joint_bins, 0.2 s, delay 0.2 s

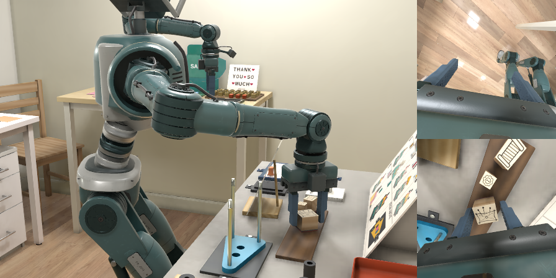R joints 76 81 -87 103 -94 80 -78, 399 -437 34, 0 0 -100, 98 18 0, 54. L joints 37 117 -31 132 112 -82 25, 263 403 184, 0 0 -100, 0 -100 0, 110. Torso joints 384. Base. Camera 102 -1405 473, 8 96 -25, 100 -8 0

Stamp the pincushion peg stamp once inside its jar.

128 128 128 128 128 128 128 32 128 128 128 128 128 128 128 255 128 128 128 128
